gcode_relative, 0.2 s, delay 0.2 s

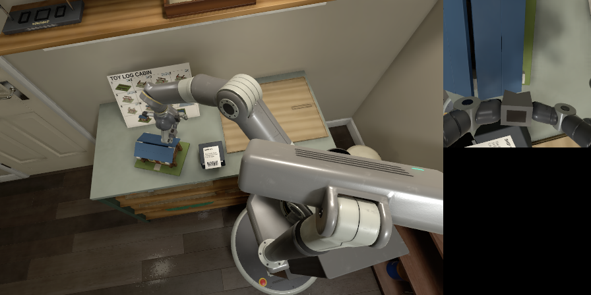R 562 401 169, 0 -1 -100, 87 -49 0, 28, tips 0 -27 158, 30 94 176, 0 24 159, -30 95 176. Base. Camera -70 266 1137, 45 -6 -89, -27 -96 -7

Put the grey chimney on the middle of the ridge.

G91 G1 X-5.8 Y32.9 Z0.9 A0.0 B-0.3 C0.5 S12.7
